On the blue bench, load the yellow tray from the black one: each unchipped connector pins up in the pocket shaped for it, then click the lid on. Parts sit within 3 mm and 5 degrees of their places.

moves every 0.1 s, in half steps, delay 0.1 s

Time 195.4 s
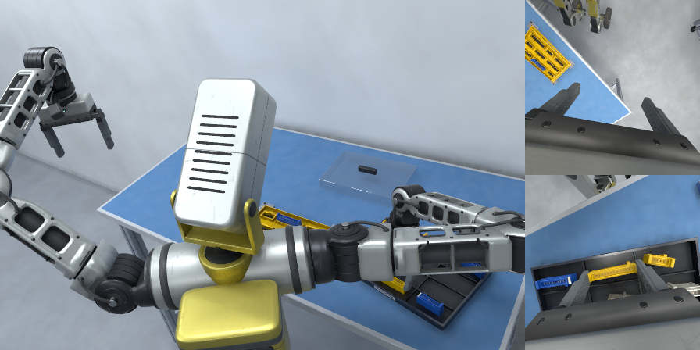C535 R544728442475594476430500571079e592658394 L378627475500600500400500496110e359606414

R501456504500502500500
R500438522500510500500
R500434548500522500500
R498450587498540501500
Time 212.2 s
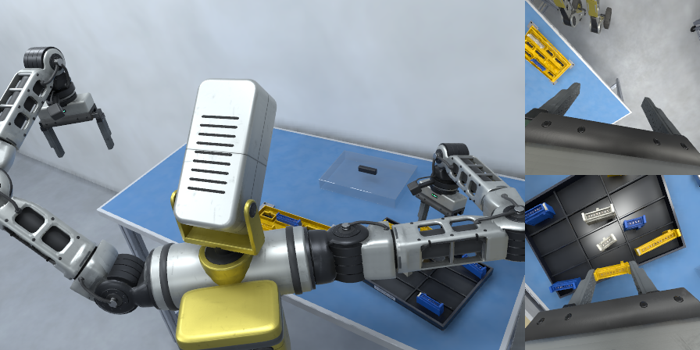C535 R574717470478597487448500585058e592660405 L378627475500600500400500496110e359606414

R394474536500484500500
R379492542498480501500
R377498543498480501500e481508598 Le499500498
R377500543500482500500
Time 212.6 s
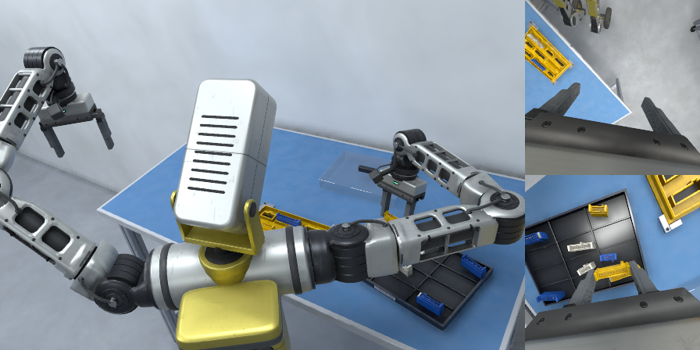C535 R551712478480597483437500578058e591663419 L378627475500600500400500496110e359606414

R378500545503482501500
R377502543501480502500
R379502542500480500500
R379508542500480500500e429502602
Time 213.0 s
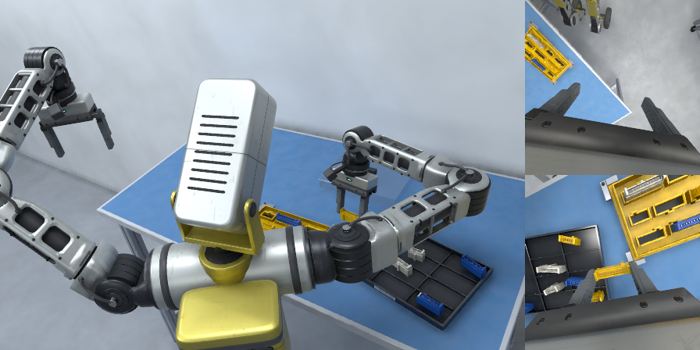C535 R524712488483597481426501568058e583664442 L378627475500600500400500496110e359606414

R384518540501482502500
R419538528501488502500
R457554515503494501500
R485546506
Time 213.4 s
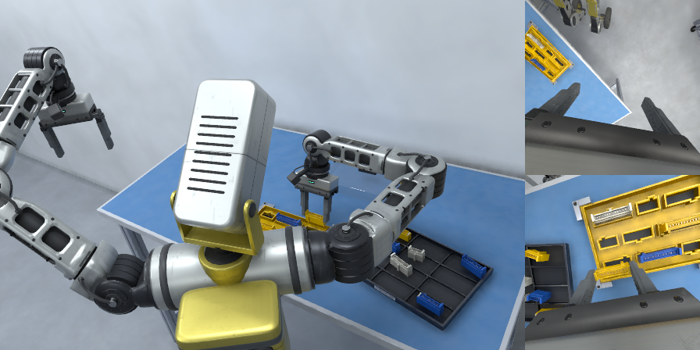C535 R503718495486597479419501559058e568666461 L378627475500600500400500496110e359606414

R496528501
R501514502500500500500
hold
hold
